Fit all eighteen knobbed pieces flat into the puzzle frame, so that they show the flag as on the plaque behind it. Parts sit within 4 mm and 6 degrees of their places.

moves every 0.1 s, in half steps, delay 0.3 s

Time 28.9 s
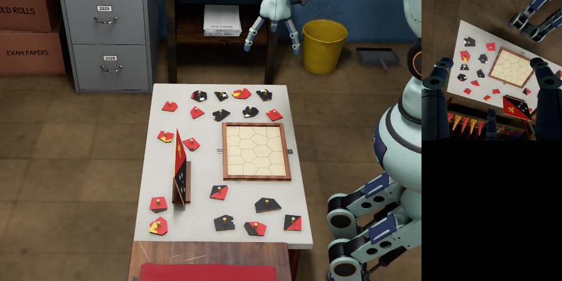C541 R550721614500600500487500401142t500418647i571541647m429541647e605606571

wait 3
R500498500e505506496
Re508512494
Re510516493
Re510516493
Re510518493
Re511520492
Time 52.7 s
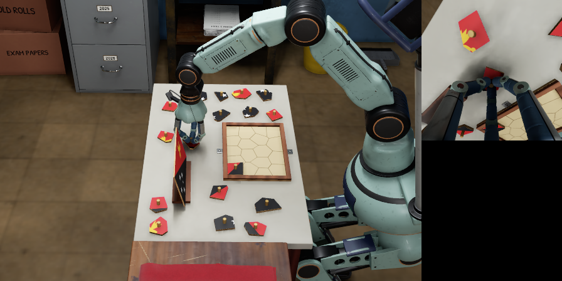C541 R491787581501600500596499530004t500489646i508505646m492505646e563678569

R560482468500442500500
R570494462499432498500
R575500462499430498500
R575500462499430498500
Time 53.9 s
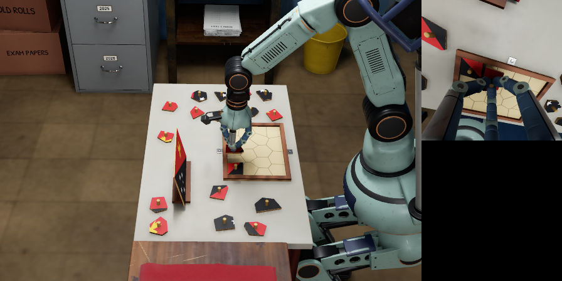C541 R523780565500600501520499598004t500489646i508505646m491505646e589660562

R500508500
hold
R500500500
hold
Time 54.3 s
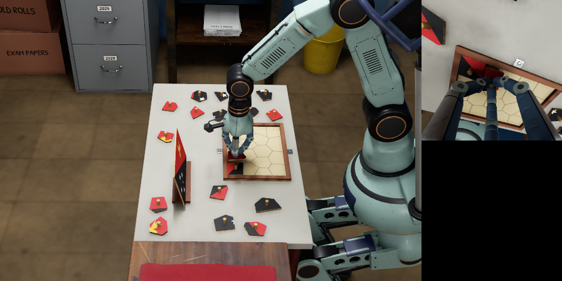C541 R524785564501600499516500599004t500489646i508505646m491505646e586662562

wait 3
R500504500
R501508502i486491491m514491491
R501508502
R500508500
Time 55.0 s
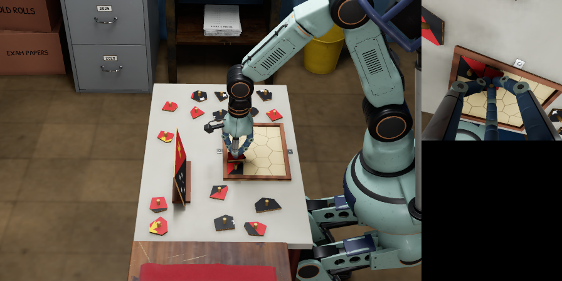C541 R524785564500600500516500599004t500489646i508505646m491505646e586662562

R499508498
R498508496
R498506496
R499504498
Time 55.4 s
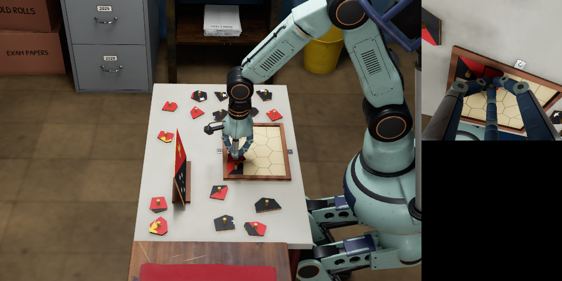C541 R524787564501600500516500599004t500489646i508505646m491505646e585662562

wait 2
Rt500506497i493495496m507495496
Rt500499500i499500500m501500500
Rt500498500i502501500m498501500
Rt500496500i503502500m497502500
Rt500496500i503502500m497502500
Ri503501500
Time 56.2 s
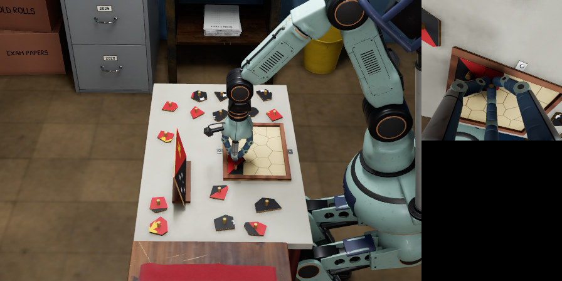C541 R524788564500600500516500599006t500488646i509505646m490505646e584663562

Rt500499500i503501500m498501500
Rm498501500
R498494501
R498482501
R495468504i501501500
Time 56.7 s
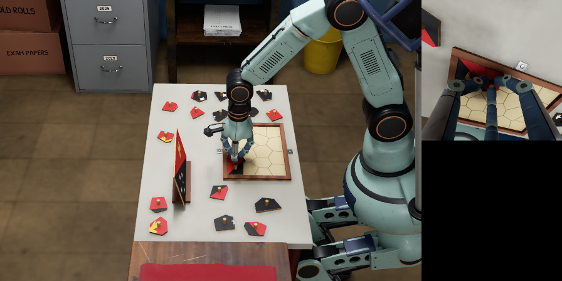C541 R524788563501600500516500599013t500484646i512507646m488507646e584663562

R492460512t500499500
R479462527i501501501m499501501
R466470542t500499501
R452482559
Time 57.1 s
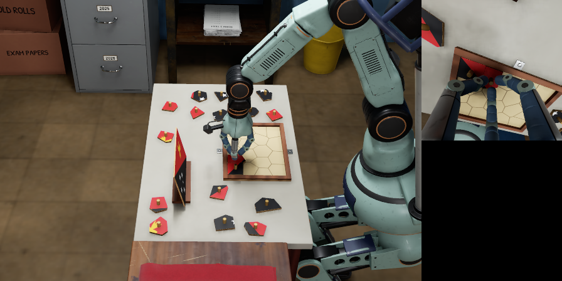C541 R524786564500600500516500599015t500484646i514507646m486508646e586662562

R441492573
R434498582
R432500583
R432500583
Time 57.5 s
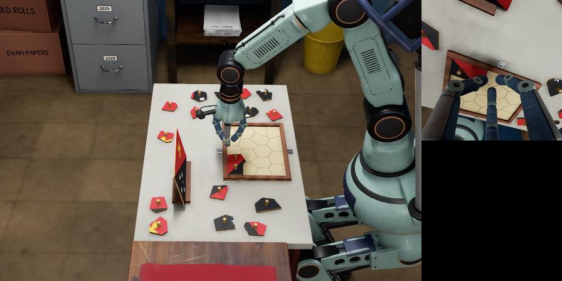C541 R517778573500600500516500599018t500483647i515508647m486509647e585662564

R433502585
R433502585
R431500586
R432500583
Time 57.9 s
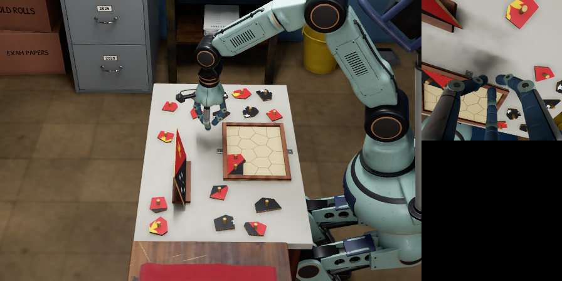C541 R502778590501600499516501599018t500483647i515508647m486509647e573670570

R432502583
R437502579
R442504572
R454510558
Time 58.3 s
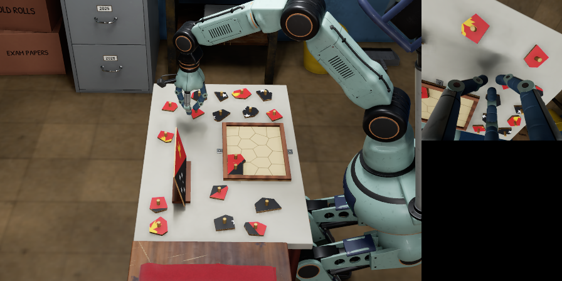C541 R489778607501600499516501599018t500483647i515508647m486509647e561681580

R466516542
R477516526
R487512515
R494506507
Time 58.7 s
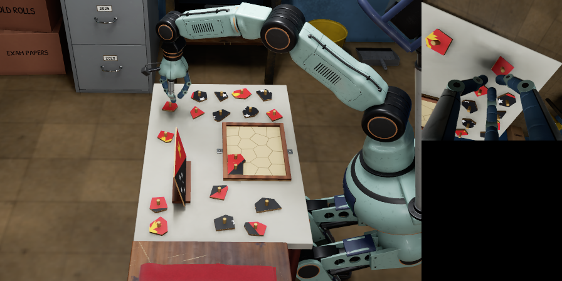C541 R476779623501600499516501599018t500483647i515508647m486509647e551697589

hold
hold
hold
hold
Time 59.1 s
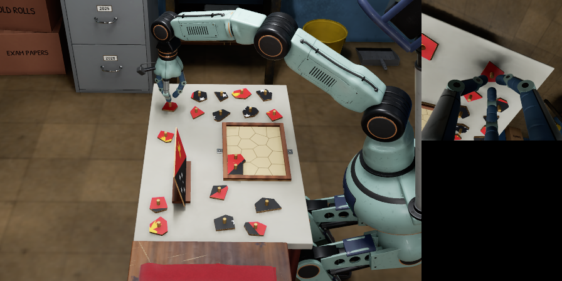C541 R472782628501600499516500599018t500483647i515508647m486509647e549704592

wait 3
R500512500
R500522500
R500528500
R500530500
R500524500
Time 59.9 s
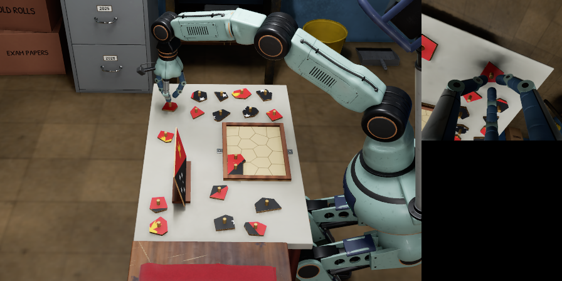C541 R472783628500600500516500599018t500483647i515508647m486509647e549704592

R500516500
R500508500
hold
hold
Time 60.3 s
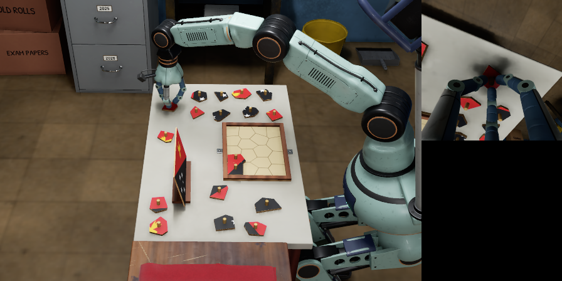C541 R472788628501600500516500599018t500483647i515508647m486509647e548705592

hold
Rt500506500i495497500m505497500
hold
Rt500506500i495497500m505497500
Rt500506499i495497499m505497499
Rt500502499i498499499m502499499
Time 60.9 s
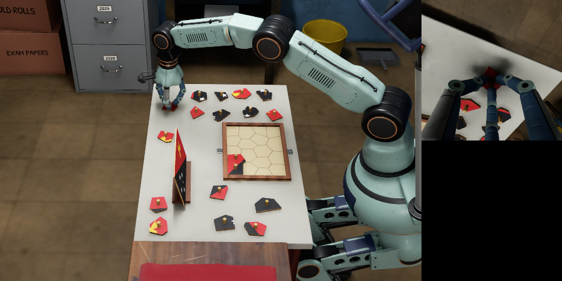C541 R472789628500600500516500599015t500485647i514508647m486508647e548706592

Rt500505497i492496495m508495495
Rt500510494i486492491m514492491
Rt500513493i483490489m517490489
R500494500
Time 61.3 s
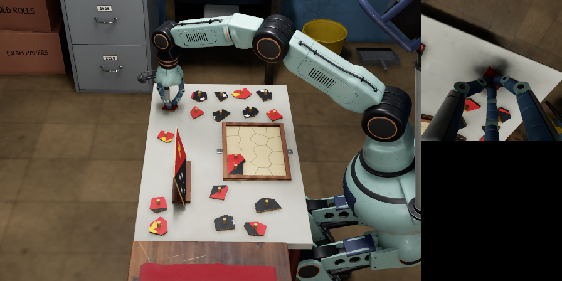C541 R472789628500600500516500599007t500490647i510506648m490506648e548706592

R500480500
R503468497500498500500i484491490
R508460490
R521460478500496500500
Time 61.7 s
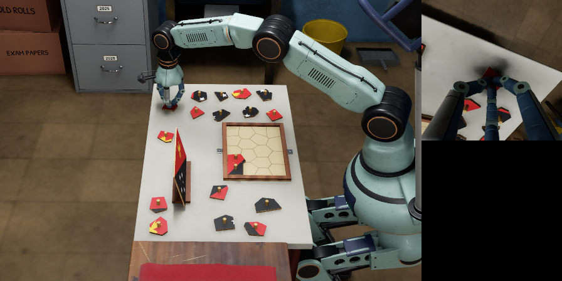C541 R472789628501600500516500599004t500491646i509505646m491505646e548705592

R535464465500494500500
R548474450500492500500
R560488438499490498500
R565496431499488498500
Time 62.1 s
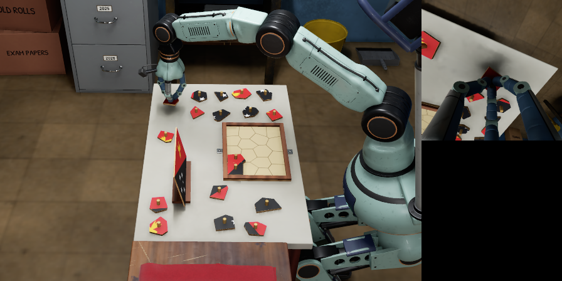C541 R474781626500600500514500599004t500491646i509505646m491505646e551699590

R567500430500488500500
R568500428500488500500
R567500430499490498500
R565500431499488498500
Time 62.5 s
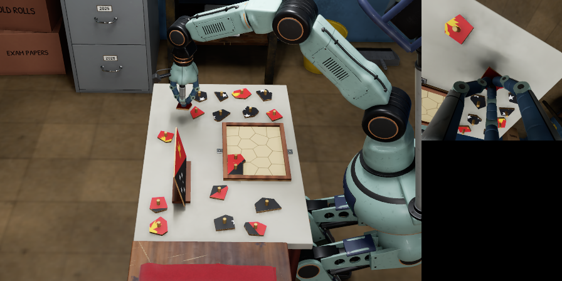C541 R484778615500600500508500600004t500491646i509505646m491505646e560683582

R567500430499488498500
R566500428499488498500
R566500428499488498500
R563500435499490498500
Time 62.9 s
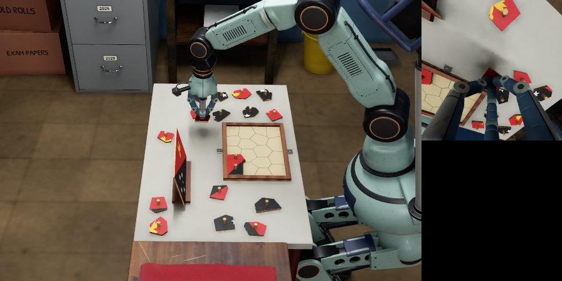C541 R499778600500600500499500600004t500491646i509505646m491505646e572671573

R557498441499492498500
R545504453497492499500
R533516466497494499500
R521524478500496500500
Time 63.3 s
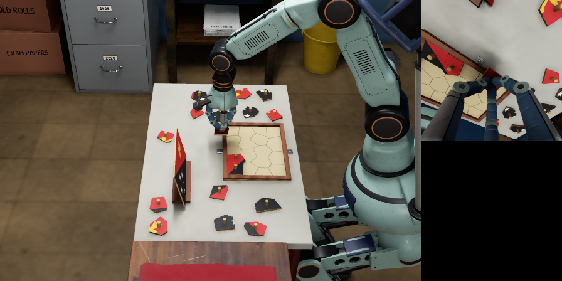C541 R515778583500600501489499599004t500491646i509505646m491505646e583663566

R512528488
R504526494
R501520497
R500512500
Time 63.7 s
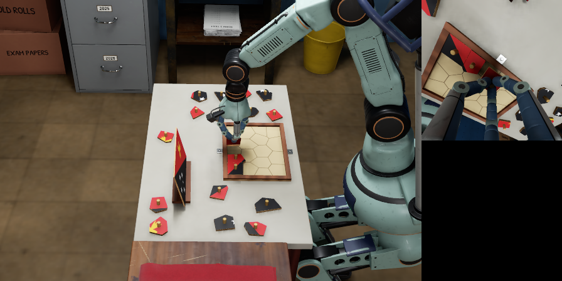C541 R523781575500600500485500599004t500491646i509505646m491505646e588661564

R500506500
hold
hold
hold
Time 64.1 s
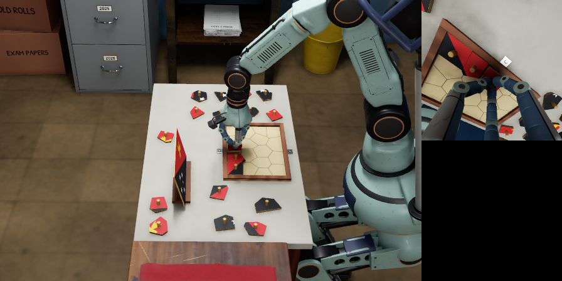C541 R523785574500600500485500599004t500491646i509505646m491505646e585662564

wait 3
R500504500
R500506500
R502508499
R502508499
R499508498
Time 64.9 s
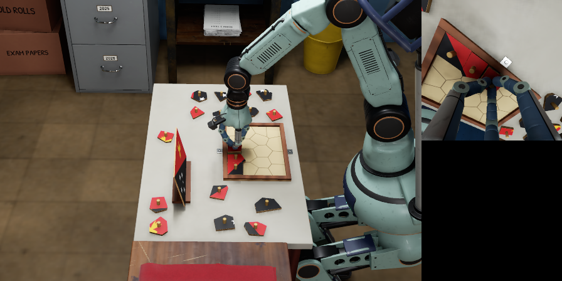C541 R523786574500600500485500599004t500491646i509505646m491505646e585662564

R497506497
R497504497
R497504499
hold
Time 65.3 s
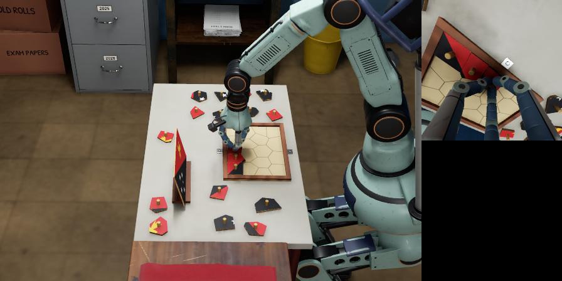C541 R523788574500600500485500599004t500491646i509505646m491505646e584663565

hold
Rt500509495i488494493m513493492
Rt500503499i496498498m504498498
Rt500499500i501500500m499500500
Rt500497500i503501500m497501500
Rt500495500i504502500m496502500
Rt500494500i505503500m495503500
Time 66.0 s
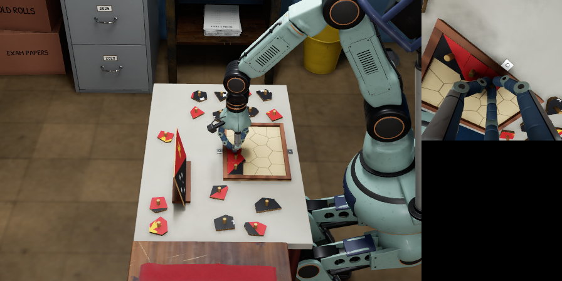C541 R523788574500600500485500599005t500490647i510505647m490506647e583663565

Rt500494500i503502500m495503500
Rt500495500m496503500
R500500500m499501500
R500488500
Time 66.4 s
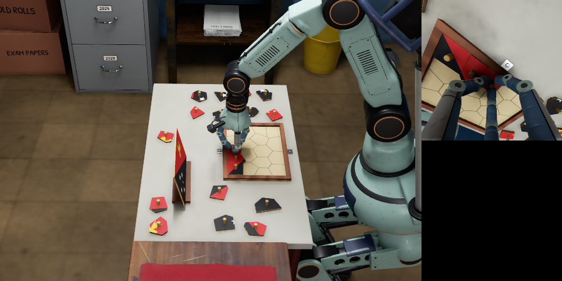C541 R523788574500600500485500599015t500484646i514507646m486508646e583663565

R498474501t500502499i497499499m503498499
R492464501500498500500t500508497i491495495m509495495
R481460506t500502500i501501500m500500501
R462466513499496498500t500502500i497499499m503498499
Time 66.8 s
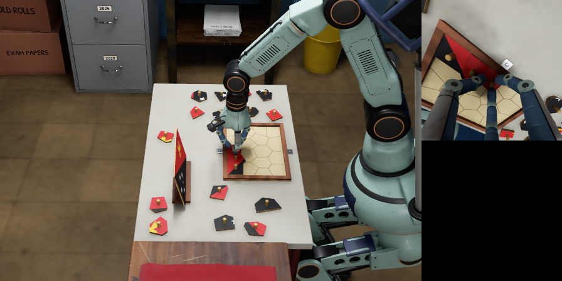C541 R523787574500600500485500599020t500481646i515508646m484509646e584663564

R444474517499494498500t500497502i505503503m496502503
R425488523500492500500
R409496528501492502500m497502501
R404500530500492500500
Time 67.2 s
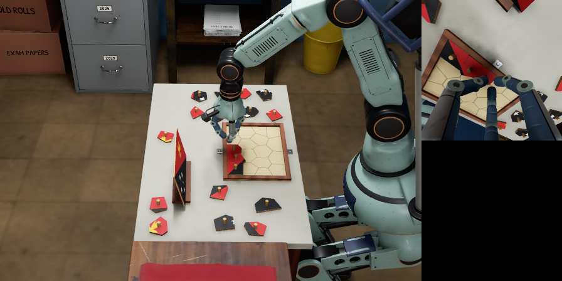C541 R518779575501600500483500598012t500485645i511506645m488507645e585662565

R404500530500490500500
R404502530501490502500
R406502529501492502500
R416504527501492502500
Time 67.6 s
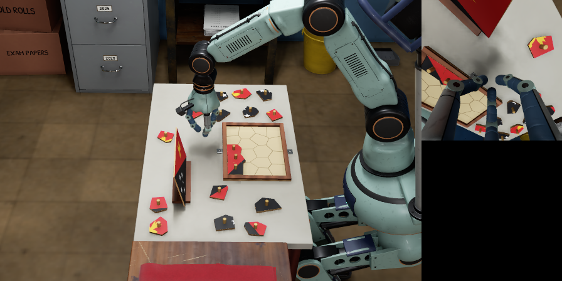C541 R497778581502600500476501597018t500483647i514508647m485508646e573670567

R427506524501492502500
R445512518
R461518511499496503500
R476514506
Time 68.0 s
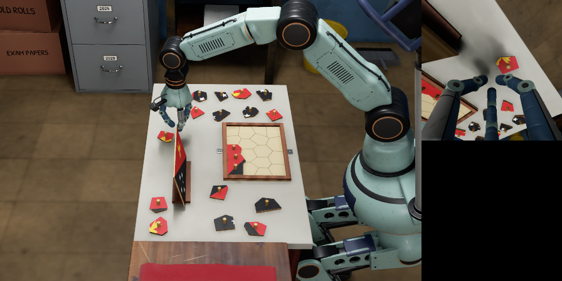C541 R478778587501600500470500595018t500483647i514508647m485509646e558682571

R488508503
R495504502
hold
hold
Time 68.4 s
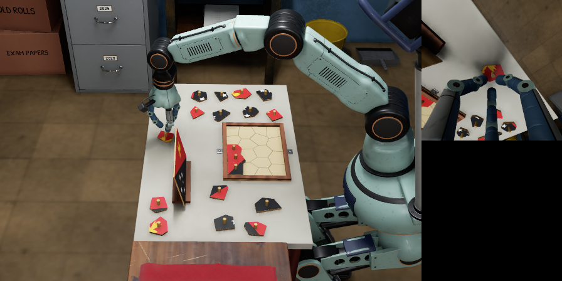C541 R471781590501600499467501594018t500483647i514508647m485509646e552691573

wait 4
R500510500
R500522500
R499530498
R499530498
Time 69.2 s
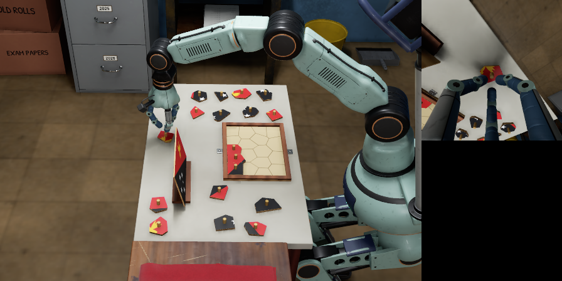C541 R470782590500600500467501594018t500483647i514508647m485509646e551692574

R500524500
R501516502
hold
R500502500
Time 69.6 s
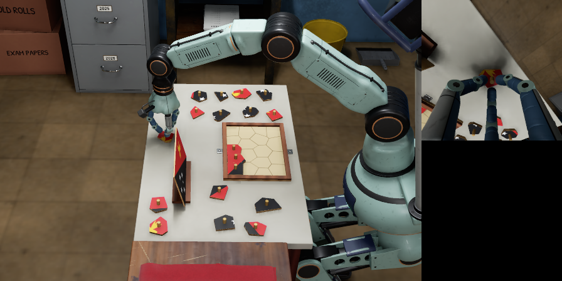C541 R470786590500600500467501594018t500483647i514508647m485509646e550694574

hold
hold
Rt500505500i495497500m504498500
hold
Rt500505500i495497500m504498500
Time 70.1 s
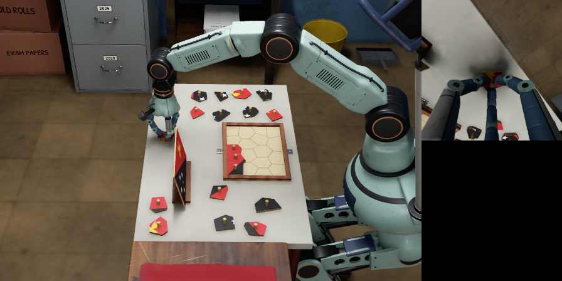C541 R470789590500600500467500594018t500483647i514508647m485509646e549694574

Rt500505500i495497500m504497500
Rt500505500i495497500m504497500
Rt500502499i496498498m502498499
Rt500507495i490494493m509495494
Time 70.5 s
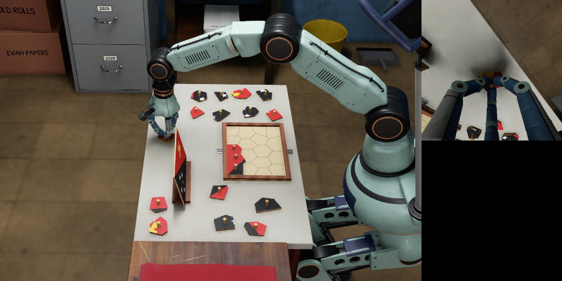C541 R470789590500600500467500594008t500488647i510506647m489507647e549694574

Rt500511493i485491489m515492490
R500498500t500513493i484491489m516491490
R500488500
R502474499
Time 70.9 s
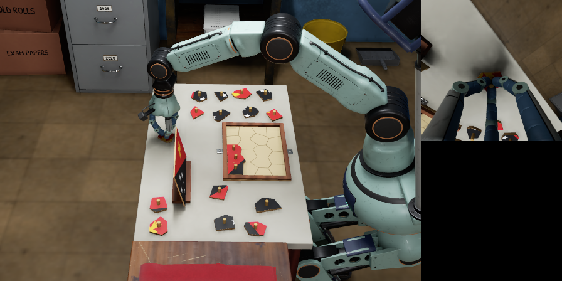C541 R470789590500600500467501594005t500489646i508505647m490506646e549694574

R508464499502492499500m515491490
R517458499502482499500
R532462499500468500500
R548468498500452500500
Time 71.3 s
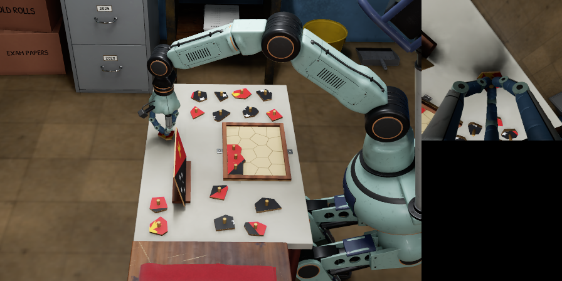C541 R471786590500600500467500594004t500490646i508504646m490506646e550693574

R564482495499434498500
R574494493499422498500
R578500493500420500500
R581500494500418500500
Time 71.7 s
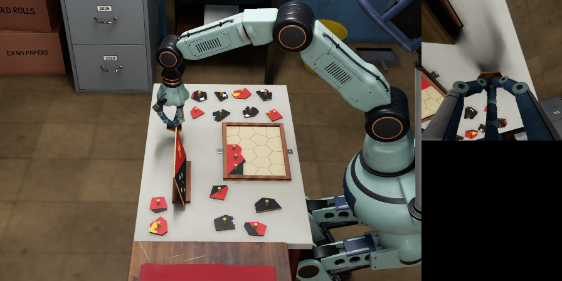C541 R479778589500600500441500580004t500490646i508504646m490506646e557685572

R581498494499416498500
R581498494499416498500
R580500493499418498500
R578500493501420497500
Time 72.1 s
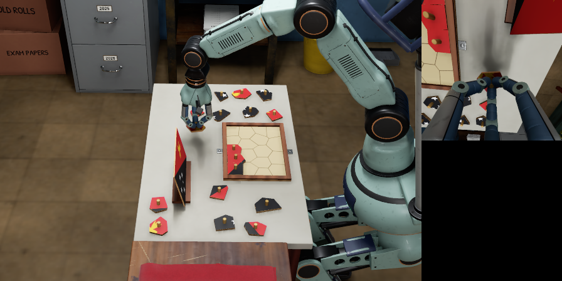C541 R494778588500600500408500539004t500490646i508504646m490506646e568673570

R570500495502426499500
R560502497500436500500
R545510497499452498500
R532520499499466498500
